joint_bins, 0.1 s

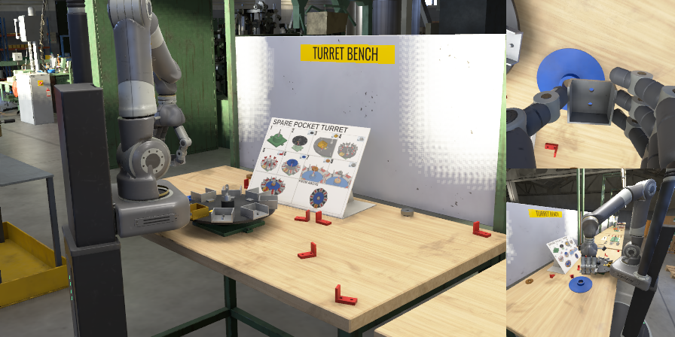R joints -10 -3 53 126 -15 66 -82, 222 340 1036, 0 0 -100, -59 80 0, 55, tips 0 -39 176, 30 31 177, 0 40 178, -30 39 178. Torso joints 727. Base. Camera -272 -1587 1450, 37 90 -23, 92 -39 -3

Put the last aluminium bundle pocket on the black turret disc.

131 132 125 125 124 129 135 67 128 128 128 128 128 128 128 128 128 128 128 128 128 128 128 128
